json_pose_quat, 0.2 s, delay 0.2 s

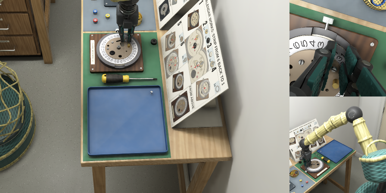R 749 -215 57, -1 2 -100, 99 -16 -1, 17. Camera 477 -1299 1396, 18 50 -85, 97 -23 7
{"arm": {"position": [0.749, -0.215, 0.057], "rotation": [0.009, -0.763, -0.647, -0.002], "gripper": 0.017}}

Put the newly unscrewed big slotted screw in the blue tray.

{"arm": {"position": [0.757, -0.220, 0.055], "rotation": [0.005, -0.911, -0.413, -0.005], "gripper": 0.000}}
